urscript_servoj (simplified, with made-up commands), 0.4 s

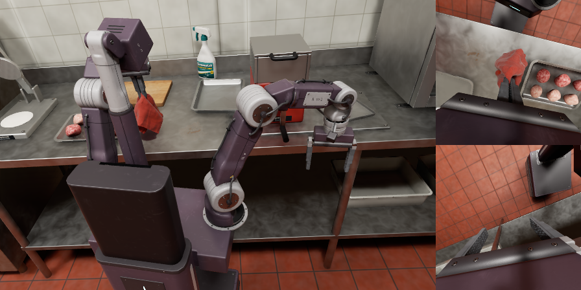R joints 63 15 88 0 77 -63, 223 -508 922, 0 0 -100, 0 100 0, 110. L joints -2 7 63 0 103 13, 385 173 1081, 14 -1 -99, -18 98 -3, 3. Torso joints 473. Camera -592 -340 1610, 78 19 -60, 18 -98 -7
right: servoj([1.0993, 0.2614, 1.5362, -0.0010, 1.3444, -1.0991])
right: rq_move(0)
left: servoj([-0.0400, 0.1143, 1.0968, 0.0024, 1.7944, 0.2193])
left: rq_move(248)
set_torso([0.473])

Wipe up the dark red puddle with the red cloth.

left: rq_move(243)
